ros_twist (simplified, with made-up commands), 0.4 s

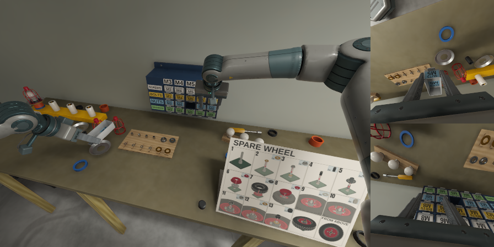R 738 -173 218, 48 -14 -87, 29 96 0, 68. L 616 364 152, 48 -23 -85, 42 91 0, 51. Base. Head -5 40. Camera 141 -5 618, 76 -6 -65, -8 -100 0

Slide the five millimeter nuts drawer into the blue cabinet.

right_twist: {linear: {x: -0.221, y: -0.027, z: 0.003}, angular: {x: 0.00, y: 0.00, z: 0.48}}
right_gripper: {position: 0.068}
left_twist: {linear: {x: 0.017, y: -0.267, z: 0.021}, angular: {x: -0.02, y: -0.03, z: 0.03}}
left_gripper: {position: 0.040}
cmd_vel: {linear: {x: 0.000, y: 0.000}, angular: {z: 0.000}}
head: {pan: 0.00, tilt: 0.00}
